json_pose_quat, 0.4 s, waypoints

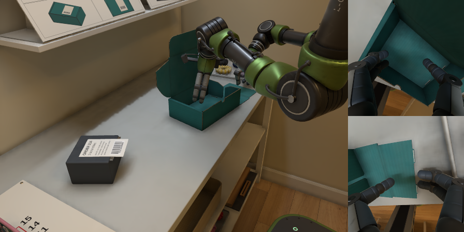R 515 -222 800, 12 26 -96, -7 -96 -26, 43, tips 0 -31 130, 12 30 131, -12 30 131. L 523 57 866, 14 12 -98, 52 -85 -2, 73, tips 0 45 145, 12 -44 147, -12 -45 147. Base. Camera -5 747 1289, 59 -62 -51, -74 -67 -4
{"right": {"position": [0.515, -0.222, 0.800], "rotation": [0.131, -0.989, 0.041, -0.057], "gripper": 0.043, "thumb": [0.000, -0.031, 0.130], "index": [0.012, 0.030, 0.131], "middle": [-0.012, 0.030, 0.131]}, "left": {"position": [0.523, 0.057, 0.866], "rotation": [0.036, -0.958, -0.270, -0.085], "gripper": 0.073, "thumb": [0.000, 0.045, 0.145], "index": [0.012, -0.044, 0.147], "middle": [-0.012, -0.045, 0.147]}, "base": [0.000, 0.000, 0.000]}

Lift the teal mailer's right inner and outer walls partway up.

{"right": {"position": [0.516, -0.222, 0.797], "rotation": [0.130, -0.989, 0.040, -0.057], "gripper": 0.044, "middle": [-0.012, 0.030, 0.130]}, "left": {"position": [0.530, 0.058, 0.804], "rotation": [0.038, -0.959, -0.271, -0.080], "thumb": [0.000, 0.046, 0.146]}}
